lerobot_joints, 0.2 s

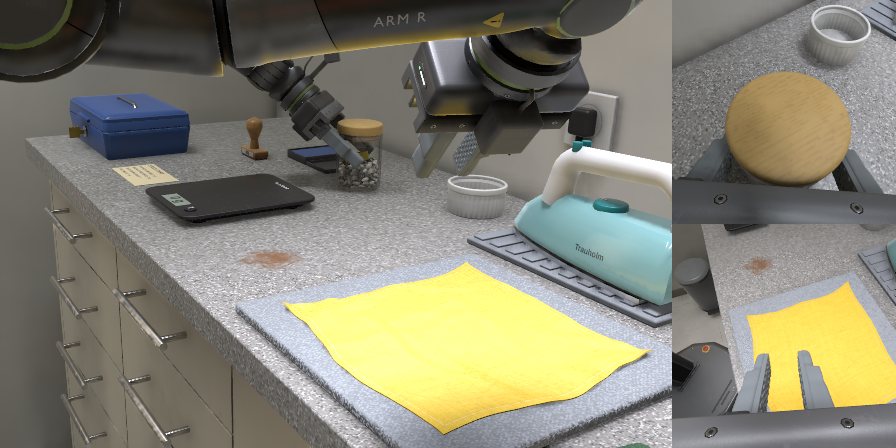R joints 54 -12 46 44 -102 89, 564 109 211, -35 61 -71, 87 50 0, 24. L joints -3 57 32 135 -46 85, 375 747 58, 77 0 -64, -1 -100 -1, 74. Torso joints 945. Camera 610 -489 352, -20 93 -32, 97 23 3
{"right_j1.pos": 54.3, "right_j2.pos": -11.7, "right_j3.pos": 45.8, "right_j4.pos": 44.0, "right_j5.pos": -101.7, "right_j6.pos": 88.8, "right_grip.pos": 22, "left_j1.pos": -3.3, "left_j2.pos": 56.7, "left_j3.pos": 32.5, "left_j4.pos": 135.0, "left_j5.pos": -45.6, "left_j6.pos": 84.9, "left_grip.pos": 67, "t1.pos": 945.1}

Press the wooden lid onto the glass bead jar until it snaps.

{"right_j1.pos": 54.4, "right_j2.pos": -11.7, "right_j3.pos": 45.6, "right_j4.pos": 44.0, "right_j5.pos": -101.6, "right_j6.pos": 88.8, "right_grip.pos": 22, "left_j1.pos": -3.6, "left_j2.pos": 56.7, "left_j3.pos": 33.0, "left_j4.pos": 135.1, "left_j5.pos": -45.2, "left_j6.pos": 84.9, "left_grip.pos": 58, "t1.pos": 945.1}
